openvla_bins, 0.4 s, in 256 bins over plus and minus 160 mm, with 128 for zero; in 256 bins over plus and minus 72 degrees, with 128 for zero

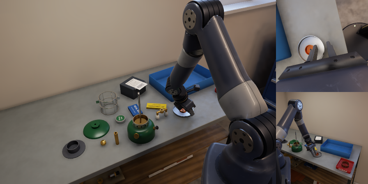R 264 99 1014, 47 58 67, 46 49 -74, 33. Base. Camera 710, -6 -82 -57

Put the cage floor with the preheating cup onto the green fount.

129 129 128 128 128 128 43 128 128 128
